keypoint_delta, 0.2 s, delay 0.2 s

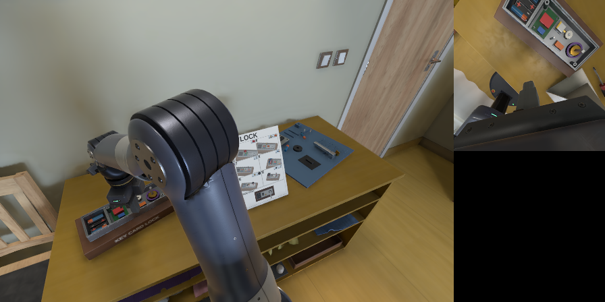R -270 533 382, 0 100 0, -4 0 100, 0. Base. Camera 734, 0 64 77, 100 0 0

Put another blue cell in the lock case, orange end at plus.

R499501501 B498488500
